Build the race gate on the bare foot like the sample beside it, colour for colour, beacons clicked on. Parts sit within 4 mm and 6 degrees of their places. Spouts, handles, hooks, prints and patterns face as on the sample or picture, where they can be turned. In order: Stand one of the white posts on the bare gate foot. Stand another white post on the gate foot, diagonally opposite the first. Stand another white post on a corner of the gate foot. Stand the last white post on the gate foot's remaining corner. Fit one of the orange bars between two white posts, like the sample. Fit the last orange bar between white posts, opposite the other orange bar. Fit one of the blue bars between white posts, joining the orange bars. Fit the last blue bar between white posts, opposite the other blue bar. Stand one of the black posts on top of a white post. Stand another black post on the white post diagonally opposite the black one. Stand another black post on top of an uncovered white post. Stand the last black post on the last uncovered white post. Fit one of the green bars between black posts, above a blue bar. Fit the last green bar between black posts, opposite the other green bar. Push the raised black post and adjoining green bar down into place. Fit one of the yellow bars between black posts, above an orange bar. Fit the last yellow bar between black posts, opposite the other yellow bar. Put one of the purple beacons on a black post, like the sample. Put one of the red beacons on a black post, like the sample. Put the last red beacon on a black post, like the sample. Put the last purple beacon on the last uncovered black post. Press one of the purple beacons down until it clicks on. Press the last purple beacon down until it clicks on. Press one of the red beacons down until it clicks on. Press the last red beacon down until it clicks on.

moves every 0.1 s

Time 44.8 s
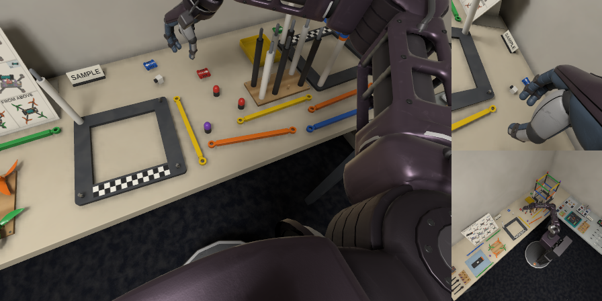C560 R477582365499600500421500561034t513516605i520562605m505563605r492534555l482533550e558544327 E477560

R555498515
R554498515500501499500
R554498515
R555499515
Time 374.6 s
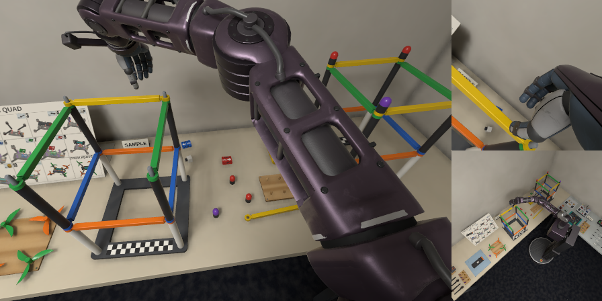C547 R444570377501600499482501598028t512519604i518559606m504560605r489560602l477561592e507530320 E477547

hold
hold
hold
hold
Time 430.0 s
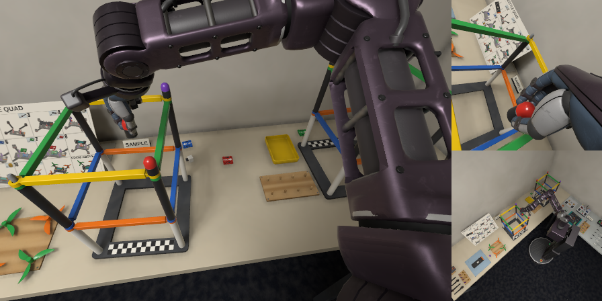C547 R449568331500600500431500573014t513525604i520551605m504551605r491536547l482535543e536518320 E477547

R442494481500486500500
R443496480500487500500
R444497477500487501500e452502491
R444499475501486501500
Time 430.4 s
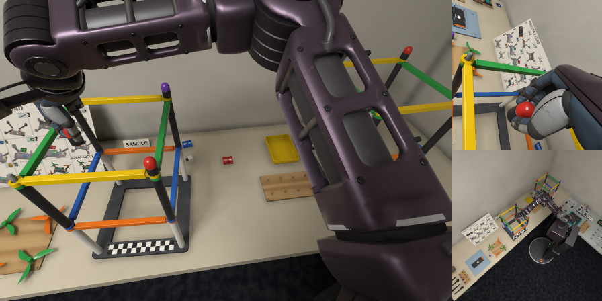C547 R430566325501600499421501561014t513525604i520551605m504551605r491536547l482535543e516519318 E477547

R446502473501486501500
R448504472501487501500t500516495
R452503473500488501500e457519486
R462503478500490500500e465519488
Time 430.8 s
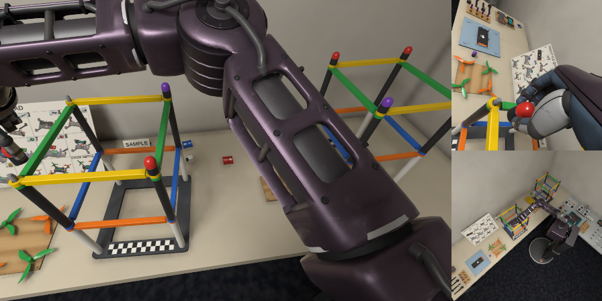C547 R409567315501600500411501545014t513525604i520551605m504551605r491536547l482535543e497524313 E477547

R474502484500493500500e476513490
R486501491500496501500
hold
hold
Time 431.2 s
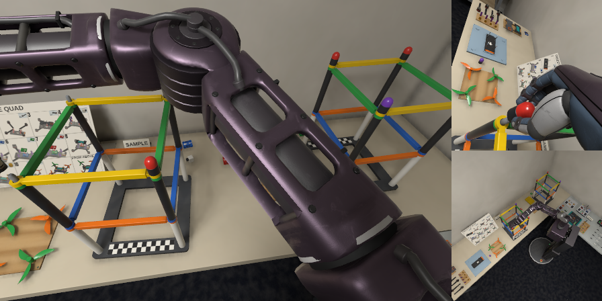C547 R402568311500600500408501539014t513524604i520551605m504551605r491536547l482535543e491528310 E477547

hold
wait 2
R501500499
hold
hold
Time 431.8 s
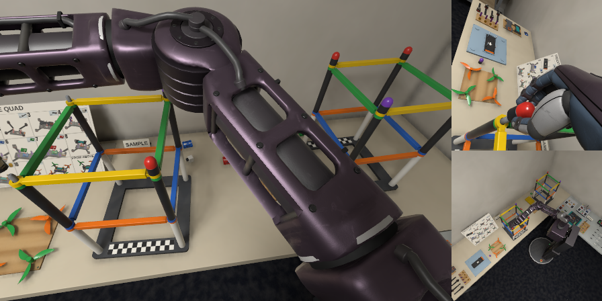C547 R402568311500600500408500539014t513524604i520551605m504551605r491536547l482535543e491528311 E477547

hold
R500504498504500501500
R501508498507500502500e502503503
R501510498508500503500e503506504
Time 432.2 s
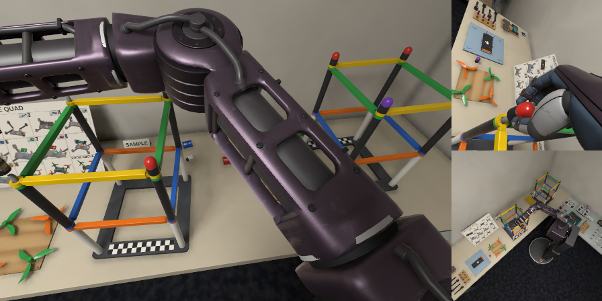C547 R402570311498600506408496539014t513524604i520551605m504551605r491536547l482535543e491528311 E477547

R501509498507500503500e502507504
hold
hold
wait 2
Rt499516495m500489495
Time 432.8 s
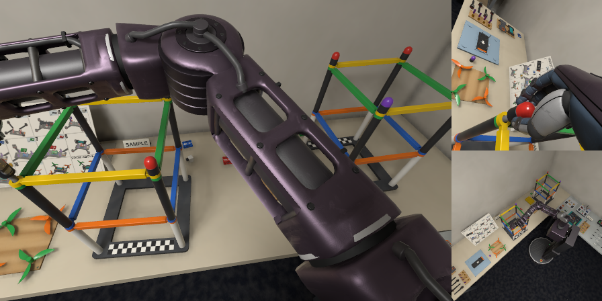C547 R402572311496599510408493539014t513524604i520551605m504551605r491536547l482535543e492529312 E477547

R500500499
R500501498
R500502498
hold
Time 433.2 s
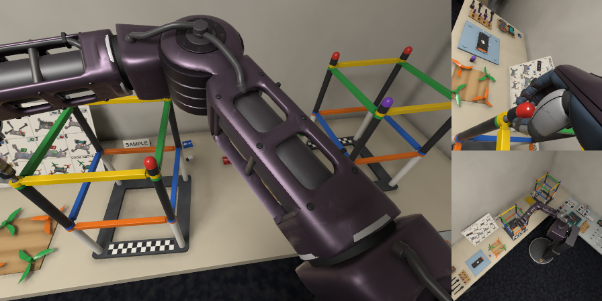C547 R402573311496599510408493539014t512524604i520551605m504551605r491536547l482535543e492530312 E477547

R500501499
R500501499
R500502499
R500502499
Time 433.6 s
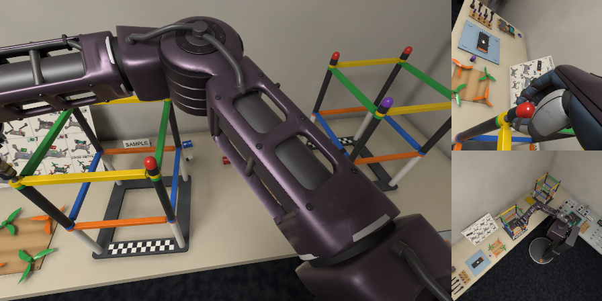C547 R402573311496599510408493539014t512524604i520551605m504551605r491536547l482535543e492530312 E477547

R500502499
hold
hold
hold
R501501499
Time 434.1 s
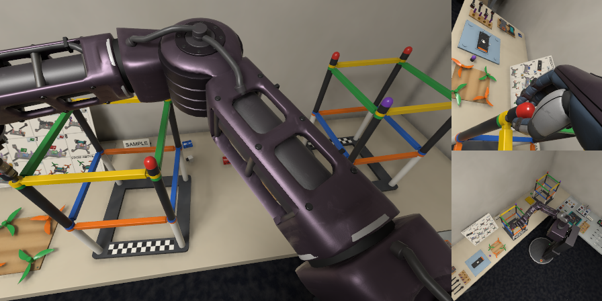C547 R402574311496599510408493539014t512524604i520551605m504551605r491536547l482535543e492530312 E477547

R501503499e500506502
R500505499t502517495m500489494e500510503
R500505498e499511503
R500505498501500500500e499508502
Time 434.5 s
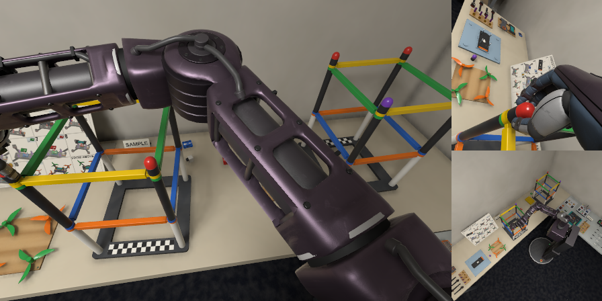C547 R402576311496599510408493539014t513524604i520551605m504550604r491536547l482535543e492534313 E477547

R500505499
R500504499
hold
hold
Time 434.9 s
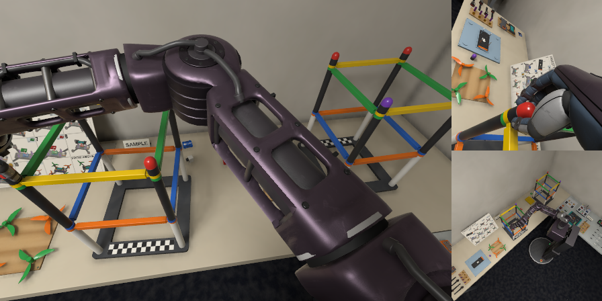C547 R402577311496599511408492539014t513524604i520550605m504550604r491536547l482535543e491535313 E477547

hold
R500500499t500509498i499497499m500495498
R500499499t501500500i500500501m500499500
Rt500498500i500502500m500502500
R500498499t500496500i500504500m500504500
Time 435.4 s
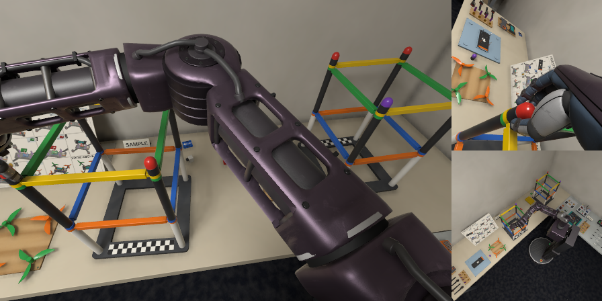C547 R402577311496599511408492538017t513522605i520552606m504551605r491536547l482535543e491535313 E477547

Rt500491499i500511499m500511500r500500501l500500501
R500497499i500511500m501512501r500500503l501498502
R500491499t500495500m501508501r500499504l500498504
R500484498t500499500r500498506l500499503
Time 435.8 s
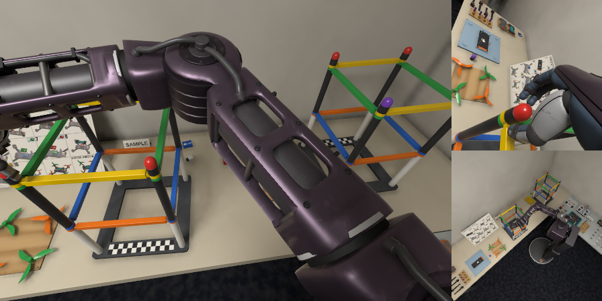C547 R402575311496599511408492538036t513514604i520563605m505563605r491536550l482533545e492534313 E477547

R501479496l500500502
R502478492t500501500r500500503l500501503
R506481483r500500502
R510485475
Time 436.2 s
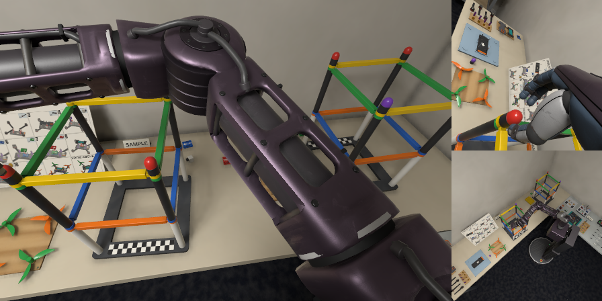C547 R404567307496599511408492538036t513515604i520563605m505563605r492535554l482534548e492530312 E477547

R511489473l500500501e505482496
R510490476r500499501e505477493
R506494485e503482494
hold
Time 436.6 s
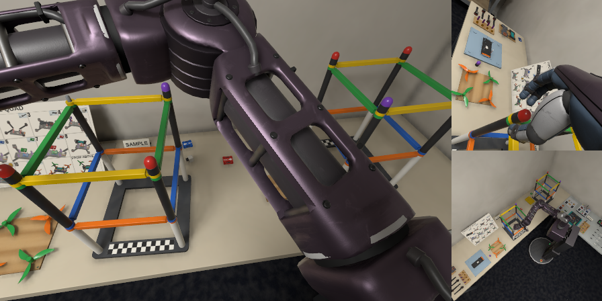C547 R407564299496599511408492538036t513515604i520563605m505563605r492534556l481534549e493522310 E477547

Rl501499501
hold
hold
B500502499
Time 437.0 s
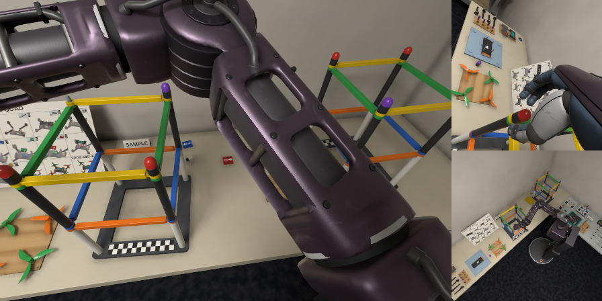C547 R407564299496599511408492538036t513515604i520563605m505563605r492533556l482533550e494522310 E477547

B501507497
B501514493
B502521490
B502528486
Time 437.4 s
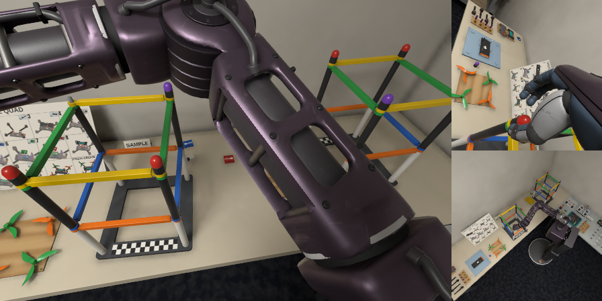C547 R406564299496599511408492538036t513515604i520563605m505563605r492533556l482533550e493522310 E477547

B503536483
B504542480
B505548477
B506554474
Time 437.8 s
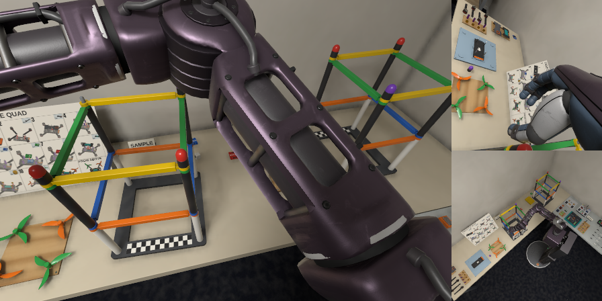C547 R406564299496599511408492538036t513515604i520563605m505563605r492533556l482533550e495522311 E477547

B506558472
B507562470
B507567468
B507569467
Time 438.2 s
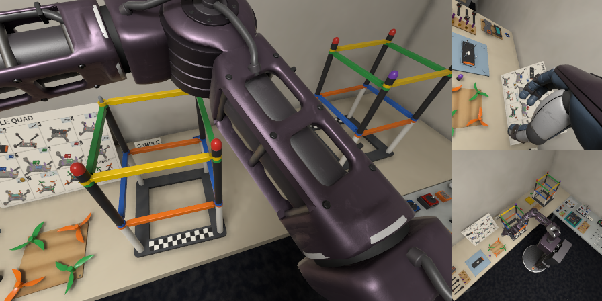C547 R407564299496599511408492538036t513515604i520563605m505563605r492533556l482533550e496522311 E477547

B508571466
B508573465
B508573465
B508573465
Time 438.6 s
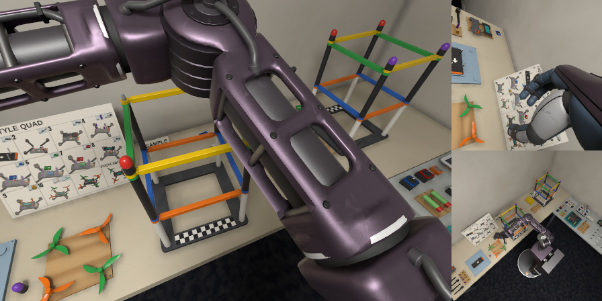C547 R407564299496599511408492538036t513515604i520563605m505563605r492533556l482533550e496522311 E477547

B509573465
B508572465
B507569467
B507567468
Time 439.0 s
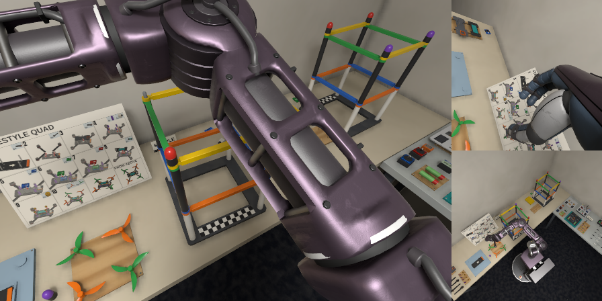C547 R407564299496599511408492538036t513515604i520563605m505563605r492533556l482533550e496522311 E477547

B507563470
B506558472
B506552475
B505547477
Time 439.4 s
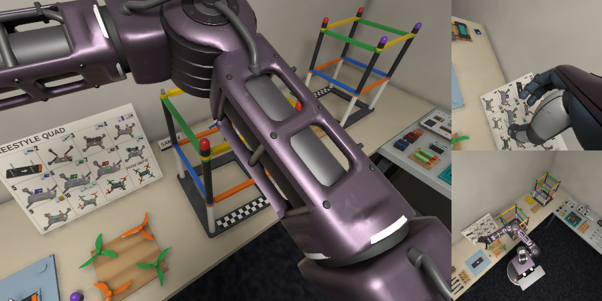C547 R407564299497599511408493538036t513515604i520563605m505563605r492533556l482533550e496522311 E477547

B504542480
B503535483
B503529486
B502521490
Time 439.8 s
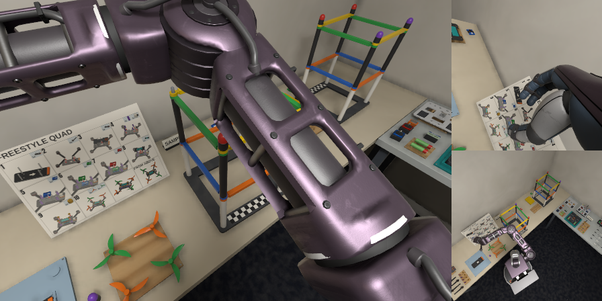C547 R407564299497599511408493538036t513515604i520563605m505563605r492533556l482533550e495522311 E477547

B501514493
hold
hold
hold
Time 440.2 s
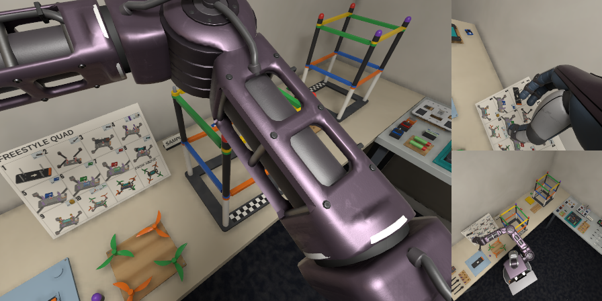C547 R407564299496599511408492538036t513515604i520563605m505563605r492533556l482533550e494522310 E477547

hold
hold
hold
R500510497
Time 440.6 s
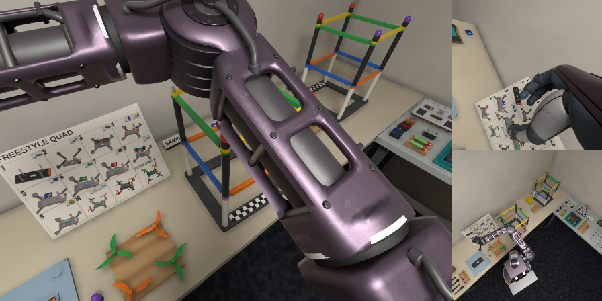C547 R407564299496599511408492538036t513515604i520563605m505563605r492533556l482533550e494522310 E477547

R502521495499500500500
R503536492
R503546490498500499500e494528507
R503553488e493538508
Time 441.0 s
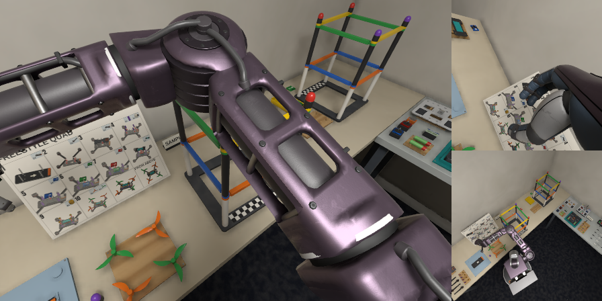C547 R408579296497600509408494539036t513515604i520563605m505563605r492533556l482533550e492529312 E477547

R503555488498500499500e493547508
R503557488e494551506
R504556488498500500500e496555504
R504555488e498558500
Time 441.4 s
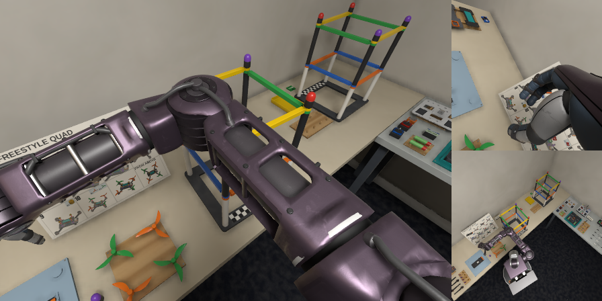C547 R409601292498600507408495539036t513515604i520563605m505563605r492533556l482533550e490548315 E477547

R504555488498500499500e500559496
R504556488e502559492
R504556488498500499500e505560488
R504556488e508563483
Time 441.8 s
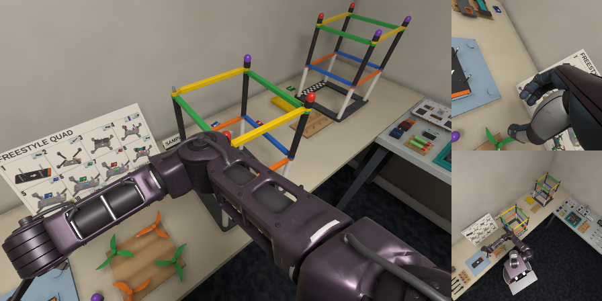C547 R410623287499600504408497539036t513515604i520563605m505563605r492533556l482533550e491572312 E477547

R503555489498501500500e510559479
R504557488e511555476
R504556488499500499500e511549473
R504554488499500499500e511544472
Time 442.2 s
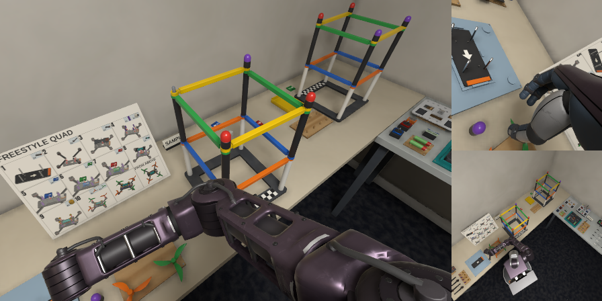C547 R412645283500600502408499539036t513515604i520563605m505563605r492533556l482533550e495594303 E477547

R503550489498500500500e511539470
R502540492e508528476
R502529494499500500500
R501515497
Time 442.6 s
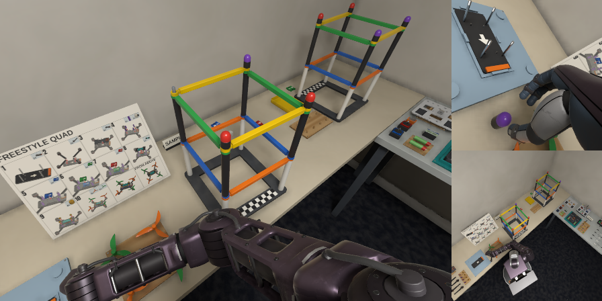C547 R413660280500600500408500539036t513515604i520563605m505563605r492533556l482533550e498605294 E477547

R500506498
hold
hold
hold
R500505500
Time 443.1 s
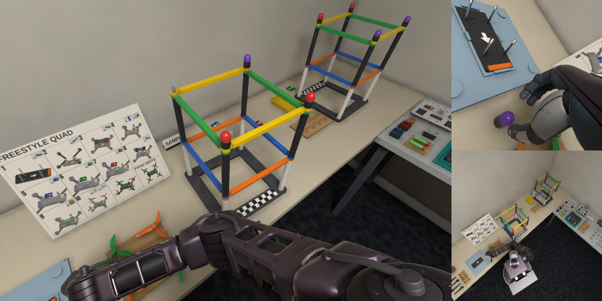C547 R413661280500600500408500539036t513515604i520563605m505563605r492533556l482533550e498606293 E477547

R499512500
R499517500e501508489
R499518499e502512486
R500518499e502510487
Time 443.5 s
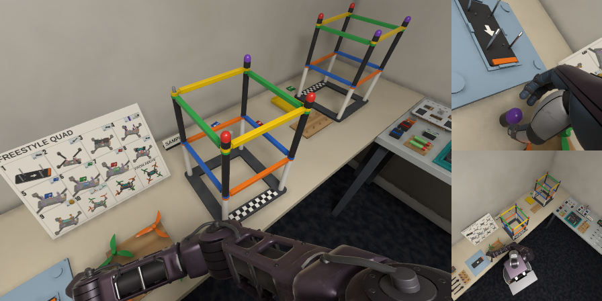C547 R412667280500600500408500539036t513515604i520563605m505563605r492533556l482533550e498609289 E477547

R501517499
R500514500
R500512500
R500507500
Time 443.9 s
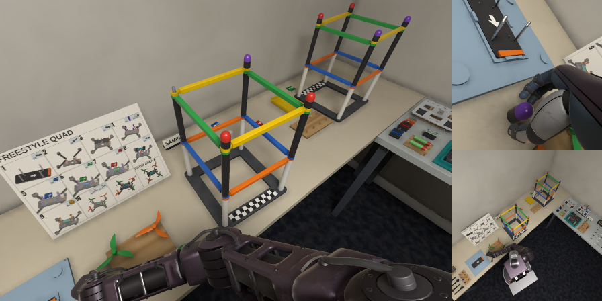C547 R413673280500600500408500539036t513515604i520563605m505563605r492533556l482533550e498611286 E477547

hold
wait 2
Rt500505500i500495500m500495500
R500500499
Rm500495500
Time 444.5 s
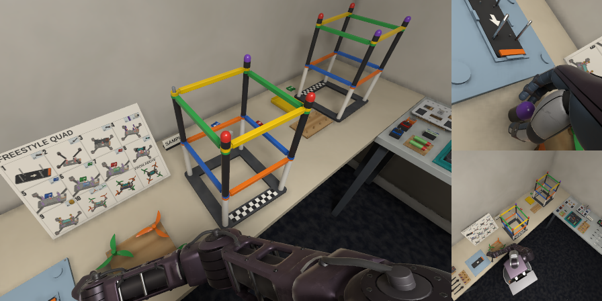C547 R413673280500600500408500539032t513517604i520561605m505561605r492533556l482533550e498611286 E477547

Rt500504500i500496500m500495500
Ri500496500m500495500
Rt500503500i500496500m500495500
Rt500504500i500496500m500495500
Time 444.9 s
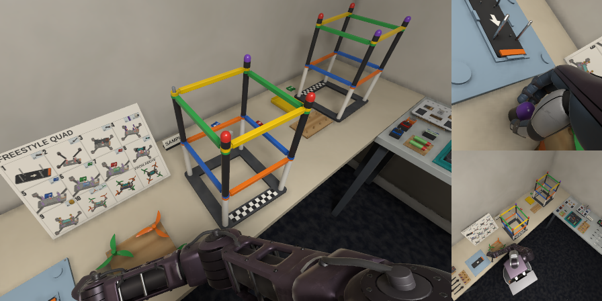C547 R413673280500600500408500539020t513522604i520555605m505554605r492533556l482533550e498611286 E477547

Ri500496500m500495500
Rt499499500i500496500m500499499
Ri500495500
Ri500495500
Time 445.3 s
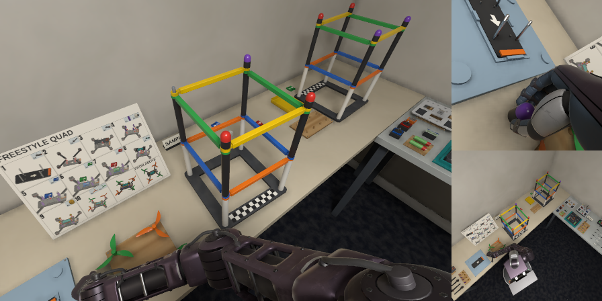C547 R413673280500600500408500539018t513521605i520551605m505552605r492533556l482533550e498611286 E477547

Ri500495500
Rt501508498i499498499m500498499r500500499
Rt502514497i499497498m500496499r500500497l500500498
R500495499t502511498i499499499m500497499
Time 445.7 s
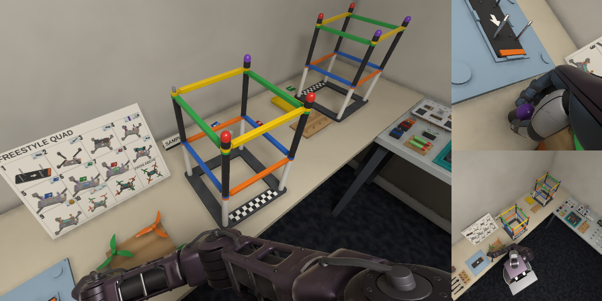C547 R413673280500600500408500539016t512522604i520549606m505552605r492533555l482533550e498611286 E477547

R500487499t501510498i499496498m500496499l501500498
R500478500t501510498i498494498m500494498r500500498l501500498
R501471501t501511497r500500498
R502462504500501500500r500500498l500500498
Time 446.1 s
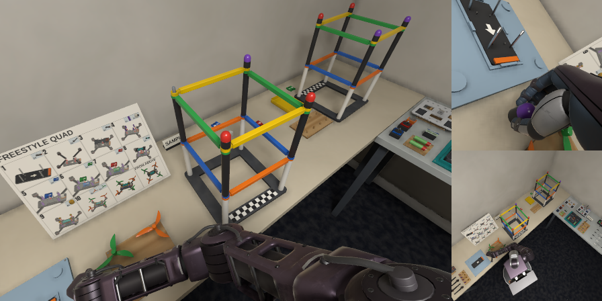C547 R413666280500600500408500540015t513523604i520550605m505552605r492533552l483533547e499610289 E477547

R503455506500502500500r500500498l500500498e502488520
R504448510500503500500t501513496i499493497m500493497r500500498e501483524
R507445515500505500500t501515495i499492497r500500498l500500498e499472531
R509445521500507500500t501517495i499491497m500492496r500501498l500501498e499461538
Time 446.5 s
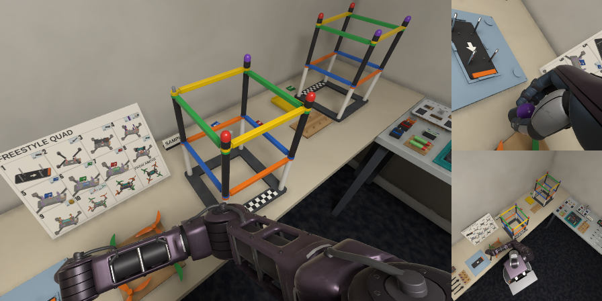C547 R414646284499600500410499543014t513524604i520550605m505552605r492533550l482533545e500603298 E477547

R512448526500509499500i499492497e499451542
R515451530500510499500e502446541
R517454535500511499500r500501499l500501499e507442538
R518457538500512500500e511441533
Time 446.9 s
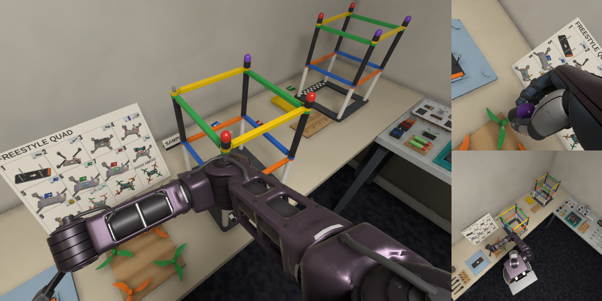C547 R420627295500600500416500554014t513524604i520549605m505551604r492534548l482534543e501583313 E477547

R518458539500512500500e514440528
R519460539500510499500e516437523
R519460541500508499500t502515496i498494498m500493497r500501499e521436519
R518461541500507500500t501513496
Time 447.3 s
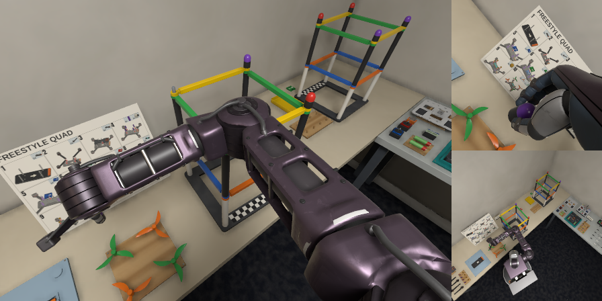C547 R428611311500600500425500566014t513524604i520549605m505551604r492535548l482535543e508559323 E477547

R518461541500506500500t501511497i499495499m500494498
R519462541r499501500e526462506
R519463543500502500500e527461504
R519464543e529472503
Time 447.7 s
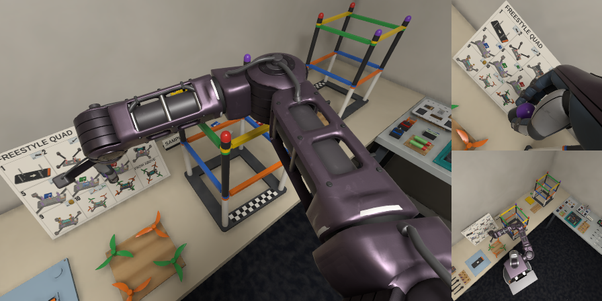C547 R434598326500600500428500570015t513523604i520550605m505552605r492536547l482535543e519544326 E477547

R519466543500502499500e526484502
R520467545500503499500e523487501
R521469547501505500500t501512497m499493497e520488500
R523472547501507500500
